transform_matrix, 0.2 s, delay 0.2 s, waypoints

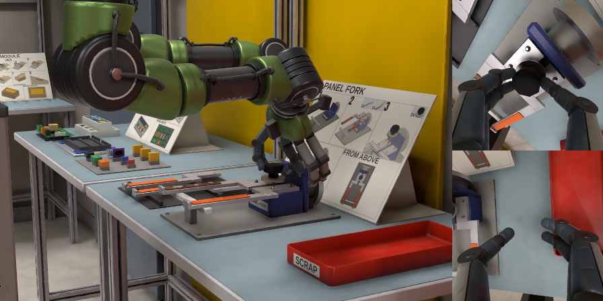R 483 -99 150, 45 13 -88, -3 -99 -17, 40, tips 0 -29 145, 12 28 147, -12 28 147. L 569 135 109, -15 19 -97, 57 -78 -24, 35, tips 0 27 144, 12 -25 146, -12 -25 146. Base. Camera -311 -1164 439, 50 85 -18, 86 -51 -1
right matrix: 0.894 -0.032 0.447 0.483 -0.103 -0.986 0.134 -0.099 0.436 -0.166 -0.884 0.150; gripper: 0.040; thumb: 0.000 -0.029 0.145; index: 0.012 0.028 0.147; middle: -0.012 0.028 0.147
left matrix: 0.808 0.571 -0.147 0.569 0.590 -0.784 0.195 0.135 -0.004 -0.244 -0.970 0.109; gripper: 0.035; thumb: 0.000 0.027 0.144; index: 0.012 -0.025 0.146; middle: -0.012 -0.025 0.146
base: 0.000 0.000 0.000

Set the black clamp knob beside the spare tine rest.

right matrix: 0.894 -0.023 0.446 0.483 -0.094 -0.986 0.137 -0.099 0.437 -0.165 -0.884 0.150; index: 0.012 0.028 0.146; middle: -0.012 0.028 0.146
left matrix: 0.818 0.558 -0.143 0.576 0.576 -0.793 0.200 0.166 -0.002 -0.246 -0.969 0.129; gripper: 0.019; thumb: 0.000 0.000 0.133; index: 0.012 -0.004 0.139; middle: -0.012 -0.003 0.138
